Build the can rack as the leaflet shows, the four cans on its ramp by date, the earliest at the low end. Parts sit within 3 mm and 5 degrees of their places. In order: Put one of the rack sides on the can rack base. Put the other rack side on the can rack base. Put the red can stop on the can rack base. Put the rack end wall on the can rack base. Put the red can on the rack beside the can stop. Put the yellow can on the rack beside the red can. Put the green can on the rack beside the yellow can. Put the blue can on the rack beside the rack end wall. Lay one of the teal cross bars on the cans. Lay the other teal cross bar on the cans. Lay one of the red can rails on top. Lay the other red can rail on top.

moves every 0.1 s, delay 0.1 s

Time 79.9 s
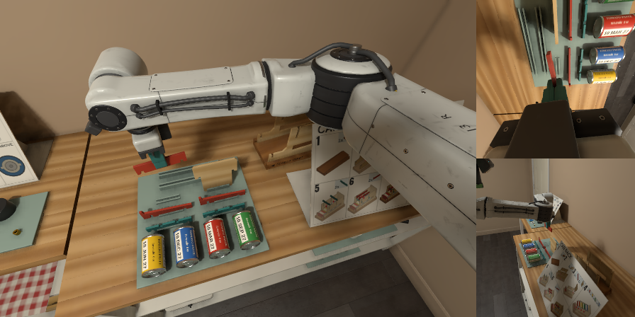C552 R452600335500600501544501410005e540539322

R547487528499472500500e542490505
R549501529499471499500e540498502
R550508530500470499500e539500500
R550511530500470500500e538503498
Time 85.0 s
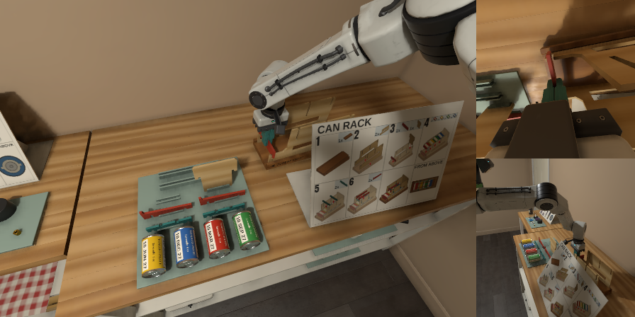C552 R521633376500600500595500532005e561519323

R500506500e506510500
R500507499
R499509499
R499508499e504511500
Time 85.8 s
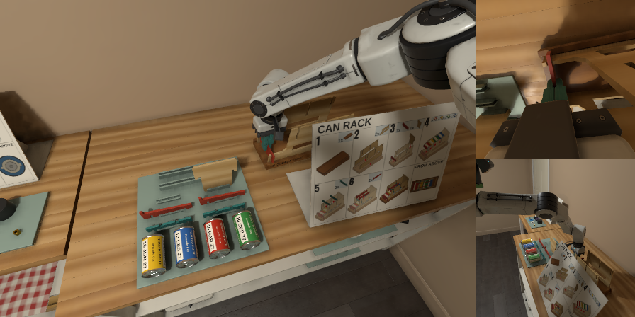C552 R522639376500600500595500532005e565528323

R500501499
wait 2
R500500499
R500499499500500500517
Re506505499
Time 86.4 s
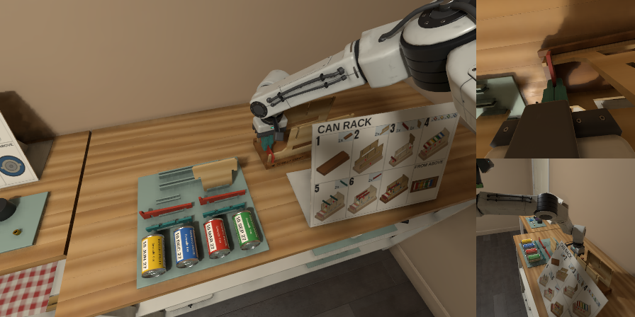C552 R522639376500600500595500532005e565528323

hold
hold
hold
hold
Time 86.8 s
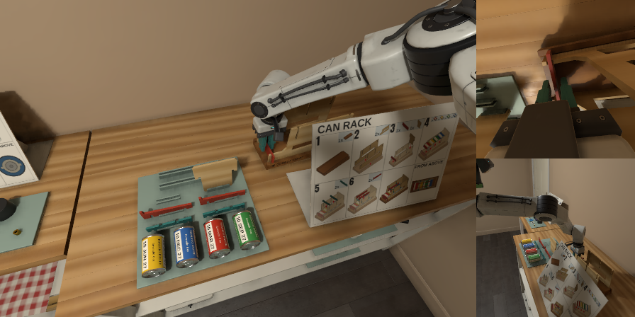C552 R522639376500600500595500532022e566529323

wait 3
R499488500500501500500e506495499
R497474498500503500500e512489499
R492460492500510500500e511475498
R485454486500518500500e505463497
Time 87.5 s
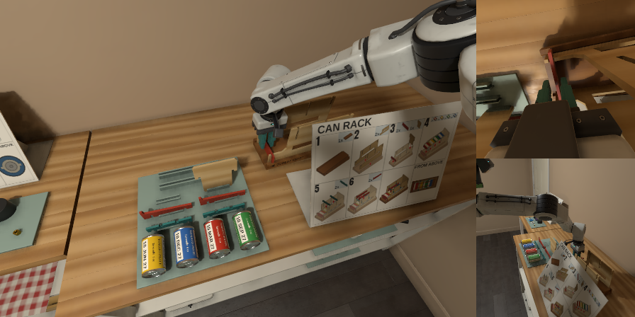C552 R520631375500600500596500528022e570524322

R478457481500525500500e497462497
R475466478500529500500e491466497
R473476476499530500500e493478497
R473481476499531501500e495489499
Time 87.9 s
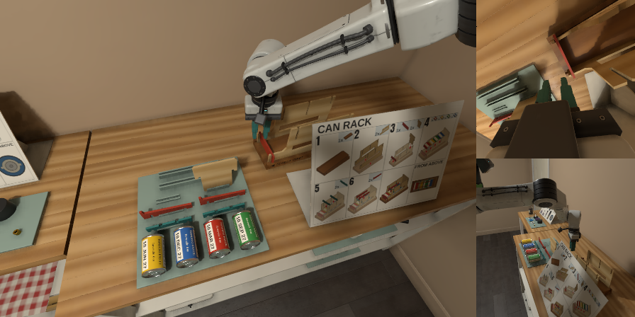C552 R511614367500600501600500491022e568509321

R474485477500531500500
R473488476500531500500e490493500
R473490476500531500500e492499501
R474491477500531500500e490496500
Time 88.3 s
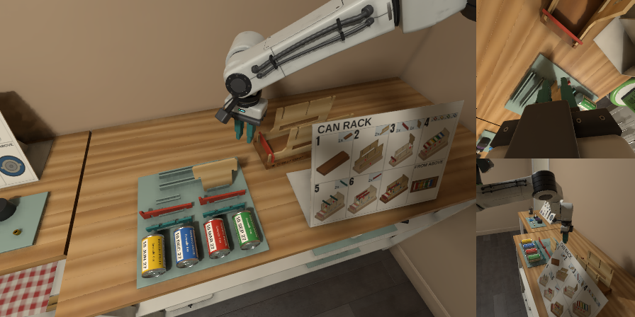C552 R499608357500600501585500447022e564506321

R474492477500531500500e483493500
R473494477500531501500e481491499
R474498477499530501500e480492499
R476502478499528500500
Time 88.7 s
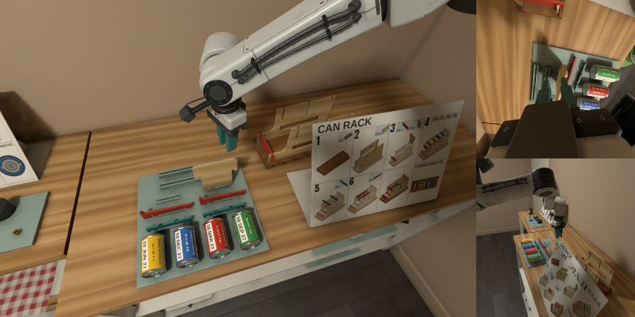C552 R488605347500600501552501415022e556503321

R482508484500521500500
R489512490500513500500
R496509495500506500500
hold
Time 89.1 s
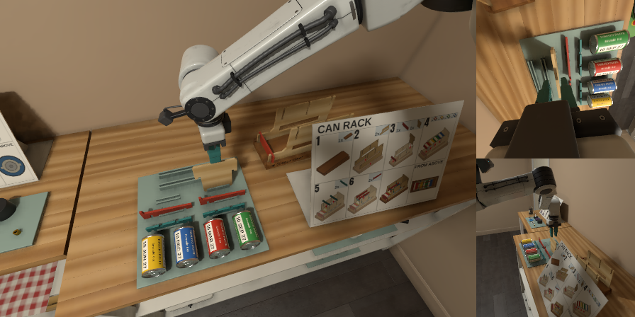C552 R481609340500600500527500404022e551505321

hold
hold
hold
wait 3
R501507501
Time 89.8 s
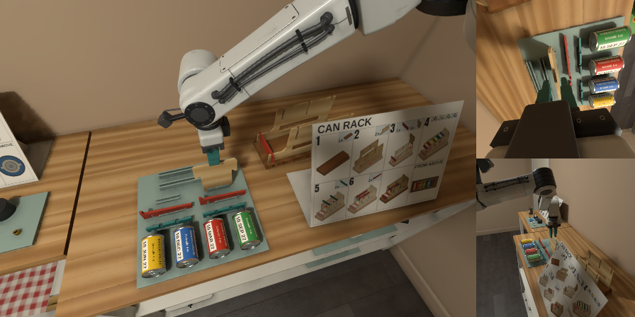C552 R481609340500600500527500404022e551505321

R501514501
R501518500
R500518500e497511502
R500514500e497507501
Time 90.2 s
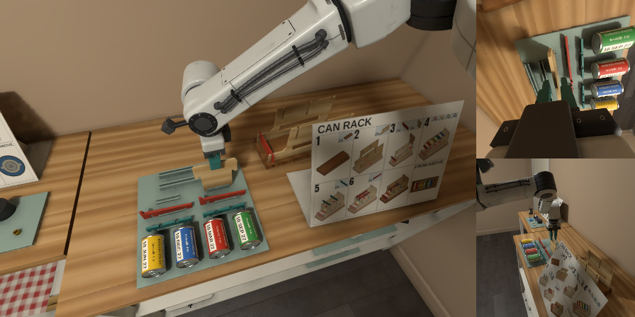C552 R481616341500600500527500404022e550509322

R500510500e497506501
R500505500
hold
hold
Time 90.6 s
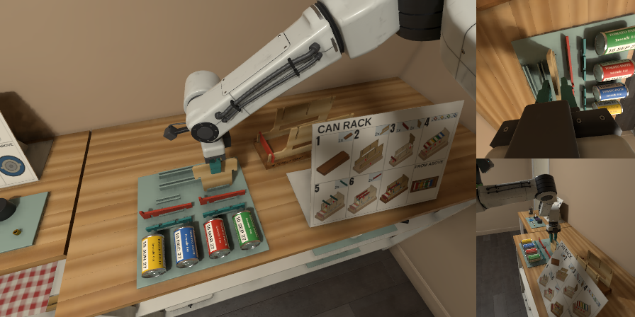C552 R481619341500600500527500404022e549511322

R500499499500500500478
hold
hold
hold
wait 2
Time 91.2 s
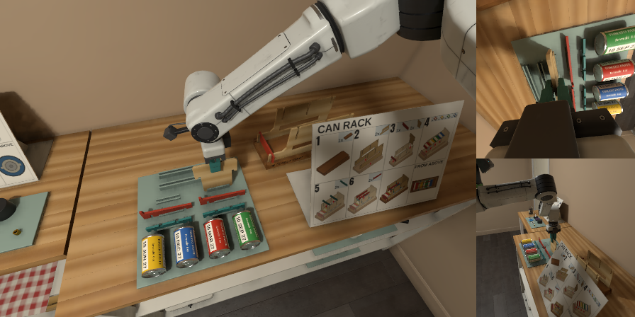C552 R481619341500600500527500404006e549511322

hold
hold
R501489500
R501476501
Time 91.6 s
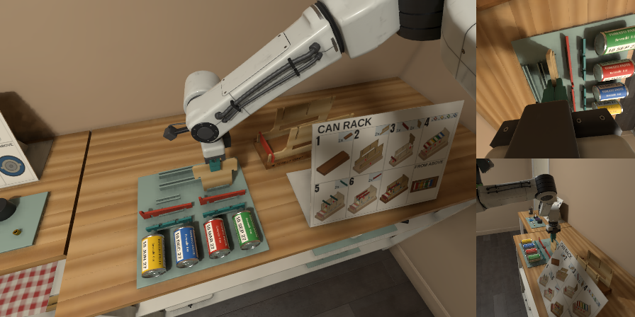C552 R481618341500600500527500404005e550510322

R504461502500498500500e509475495
R508452505500496500500e514468492
R517448509500492500500e525473492
R527450515499488500500e537484493
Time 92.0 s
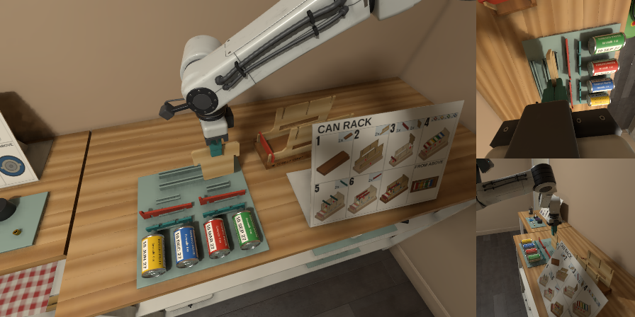C552 R485598343500600501533501406005e557498319

R537456520499484500500e546497494
R543463523500480500500e546501493
R547471526500478500500e545509493
R550476528500477499500e542511492
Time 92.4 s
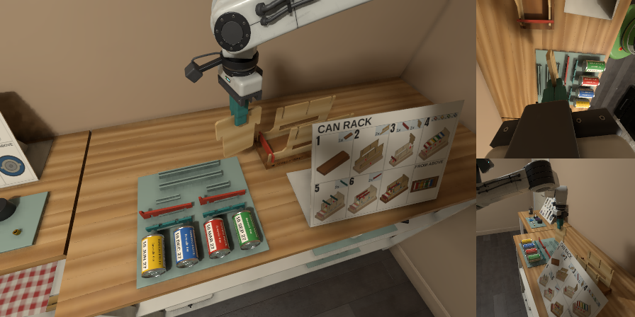C552 R503582353500600500558501419005e577498316

R552482529500477499500e536508491
R552485529500476500500e530503490
R553489529500475500500e527504490
R554491529500475499500e523506491
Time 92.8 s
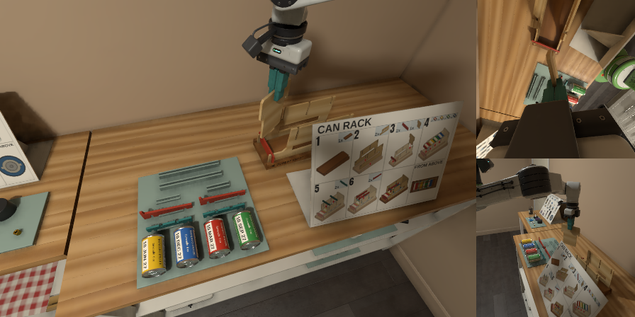C552 R526575365500600500583500445005e591501312

R554493529500475499500e520508492
R553494530500475500500e517509493
R554495530501475500500e515511495
R554496530501475499500e510510497
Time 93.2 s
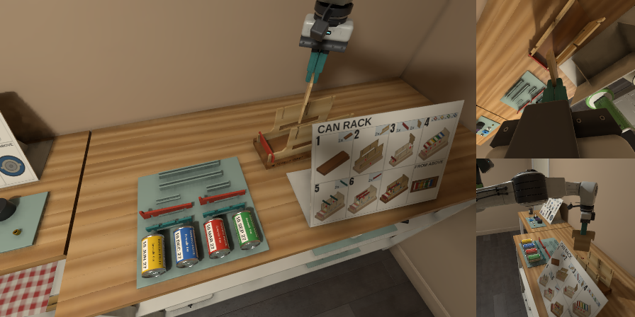C552 R549572379500600500598500479005e599505309

R554498529500475499500e505511500
R553500529500475500500e501513503
R552505529501476500500e498516505
R548510527501477499500e493517507
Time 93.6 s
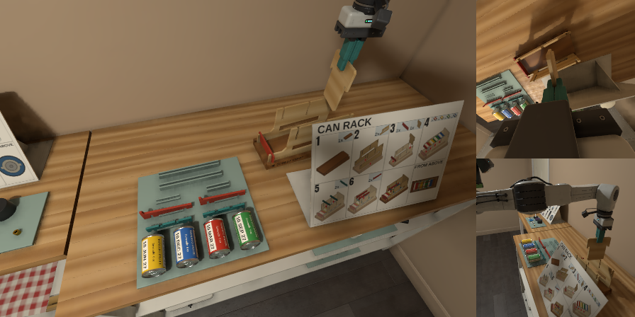C552 R572573391499600500599501515005e600511310

R534515518501484499500
R518516510501491499500
R507511505
R501503502500498500500
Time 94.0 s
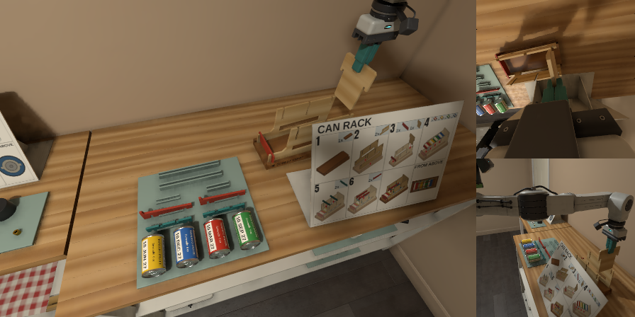C552 R582579397500600500595500531005e598517312

R499500500500499500500
hold
hold
hold
R500502500
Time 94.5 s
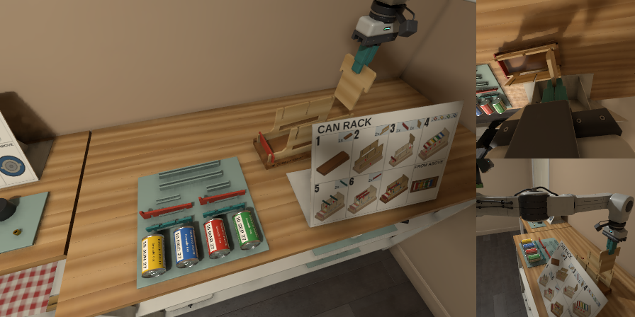C552 R582579397500600500595500532005e598517312

R500505500
R499506500
R499505499
R500505499
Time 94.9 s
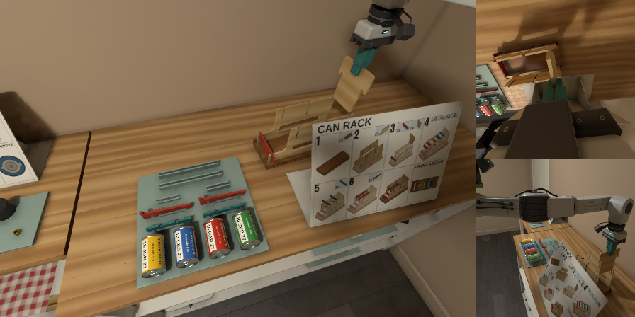C552 R582582397500600500595500532005e598518312

R501507500
R500510500
R499514500
R500518500
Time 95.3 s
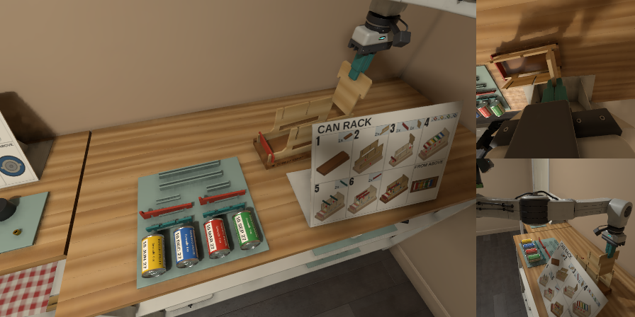C552 R582586397500600500595500532005e598521312

R500520500e499508501
R500521500
R500520500
R500519499
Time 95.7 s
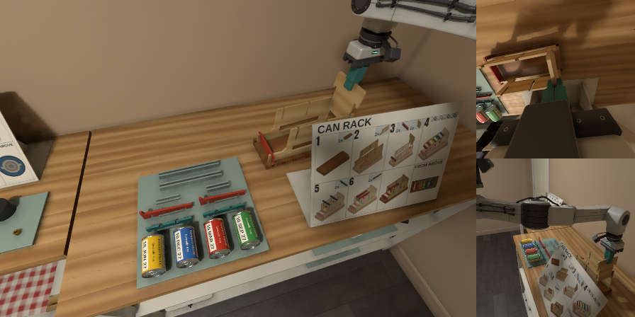C552 R582595397500600500595500532005e598526313

R500517500
R500513500
R500509500
R500507499
